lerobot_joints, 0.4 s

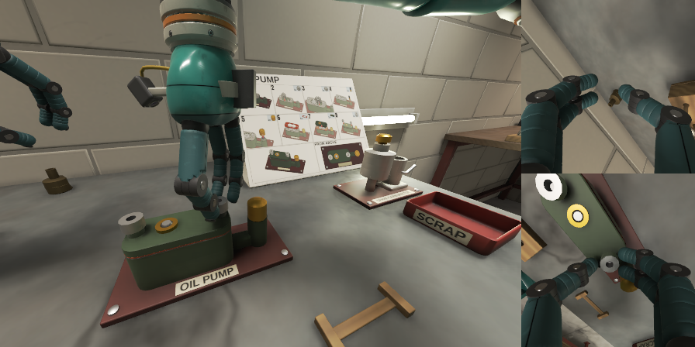R joints 99 29 -70 104 -92 93 -74, 378 46 913, -3 0 -100, 98 -19 -3, 23, tips 0 -20 146, 12 19 146, -12 20 146. L joints 80 98 -60 138 -115 72 -129, 459 318 984, 55 9 -83, -80 32 -50, 23, tips 0 21 145, 12 -20 147, -12 -19 146. Torso joints 446. Base. Camera 198 -2 1022, 92 -1 -39, -2 -100 0
{"right_j1.pos": 99.5, "right_j2.pos": 28.8, "right_j3.pos": -69.7, "right_j4.pos": 103.7, "right_j5.pos": -92.3, "right_j6.pos": 93.2, "right_j7.pos": -74.0, "right_grip.pos": 18, "right_thumb_x.pos": 0.0, "right_thumb_y.pos": -20.3, "right_thumb_z.pos": 145.6, "right_index_x.pos": 11.5, "right_index_y.pos": 19.3, "right_index_z.pos": 146.4, "right_middle_x.pos": -11.5, "right_middle_y.pos": 19.6, "right_middle_z.pos": 146.5, "left_j1.pos": 80.4, "left_j2.pos": 98.3, "left_j3.pos": -59.7, "left_j4.pos": 137.6, "left_j5.pos": -114.8, "left_j6.pos": 71.9, "left_j7.pos": -129.0, "left_grip.pos": 18, "left_thumb_x.pos": 0.0, "left_thumb_y.pos": 20.7, "left_thumb_z.pos": 145.1, "left_index_x.pos": 11.5, "left_index_y.pos": -19.6, "left_index_z.pos": 146.6, "left_middle_x.pos": -11.5, "left_middle_y.pos": -19.1, "left_middle_z.pos": 146.3, "t1.pos": 445.6, "forward.pos": 0.0, "left.pos": 0.0, "turn_left.pos": 0.0}

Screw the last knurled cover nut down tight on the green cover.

{"right_j1.pos": 100.0, "right_j2.pos": 29.2, "right_j3.pos": -70.3, "right_j4.pos": 104.1, "right_j5.pos": -92.0, "right_j6.pos": 92.4, "right_j7.pos": -125.7, "right_grip.pos": 18, "right_thumb_x.pos": 0.0, "right_thumb_y.pos": -20.4, "right_thumb_z.pos": 145.6, "right_index_x.pos": 11.5, "right_index_y.pos": 19.4, "right_index_z.pos": 146.3, "right_middle_x.pos": -11.5, "right_middle_y.pos": 19.4, "right_middle_z.pos": 146.4, "left_j1.pos": 80.4, "left_j2.pos": 98.3, "left_j3.pos": -59.7, "left_j4.pos": 137.6, "left_j5.pos": -114.7, "left_j6.pos": 71.9, "left_j7.pos": -129.0, "left_grip.pos": 18, "left_thumb_x.pos": 0.0, "left_thumb_y.pos": 20.8, "left_thumb_z.pos": 145.1, "left_index_x.pos": 11.5, "left_index_y.pos": -19.4, "left_index_z.pos": 146.6, "left_middle_x.pos": -11.5, "left_middle_y.pos": -18.4, "left_middle_z.pos": 146.5, "t1.pos": 445.6, "forward.pos": 0.0, "left.pos": -0.1, "turn_left.pos": 0.0}
